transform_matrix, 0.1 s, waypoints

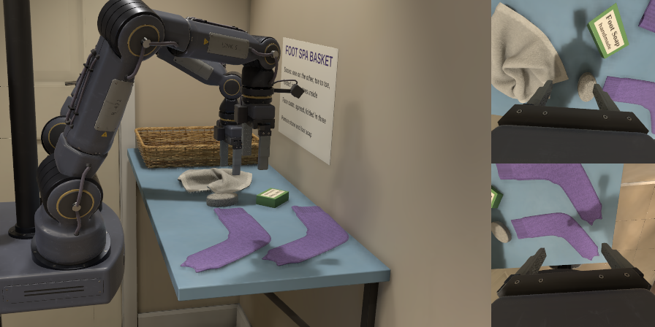R 448 -156 208, 0 0 -100, 0 -100 0, 110. L 488 186 92, 0 0 -100, 12 -99 0, 80. Base. Camera 58 -1382 538, 28 92 -26, 96 -28 4
right matrix: 1.000 0.000 -0.003 0.448 0.000 -1.000 0.000 -0.156 -0.003 0.000 -1.000 0.208; gripper: 0.110
left matrix: 0.993 0.117 -0.002 0.488 0.117 -0.993 0.003 0.186 -0.002 -0.003 -1.000 0.092; gripper: 0.080
base: 0.000 0.000 0.000

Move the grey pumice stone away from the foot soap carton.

right matrix: 1.000 0.000 -0.001 0.448 0.000 -1.000 0.000 -0.156 -0.001 0.000 -1.000 0.208
left matrix: 0.986 0.165 -0.003 0.456 0.165 -0.986 0.003 0.141 -0.003 -0.004 -1.000 0.072
